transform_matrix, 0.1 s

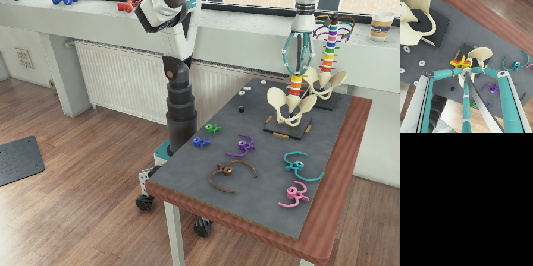R 565 -25 976, 2 -3 -100, -5 -100 3, 27, tips 0 -18 200, 18 11 199, -18 11 199. Base. Camera 816 -1170 1451, -43 71 -55, 87 50 -4
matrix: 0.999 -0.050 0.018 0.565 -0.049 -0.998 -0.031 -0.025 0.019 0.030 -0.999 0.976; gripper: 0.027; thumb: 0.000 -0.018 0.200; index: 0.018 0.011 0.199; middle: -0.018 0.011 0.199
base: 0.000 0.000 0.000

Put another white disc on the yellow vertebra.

matrix: 0.999 -0.048 0.014 0.565 -0.048 -0.998 -0.047 -0.025 0.016 0.046 -0.999 0.971; gripper: 0.012; thumb: 0.000 -0.015 0.199; index: 0.014 0.008 0.198; middle: -0.015 0.008 0.198
